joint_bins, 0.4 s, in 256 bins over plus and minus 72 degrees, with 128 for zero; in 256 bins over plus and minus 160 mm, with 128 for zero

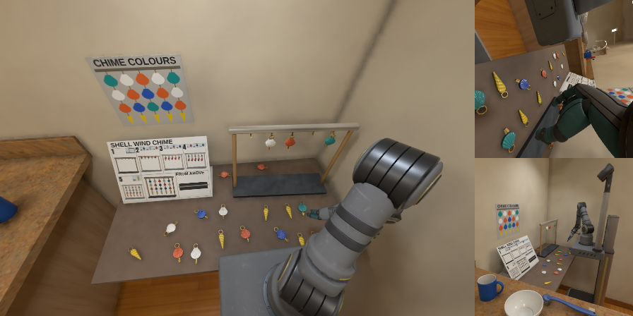R joints 42 28 -22 126 -127 -70 -22, 287 -180 162, 49 0 -87, 0 100 0, 33, tips 13 8 105, 13 71 106, 5 36 63. Torso joints 588. Base. Head -7 49. Camera 17 149 818, 66 -8 -75, -12 -99 0

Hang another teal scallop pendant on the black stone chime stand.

128 156 127 114 124 136 134 105 128 128 128 128 128 128 128 128 128 128 128 128 128 128 128
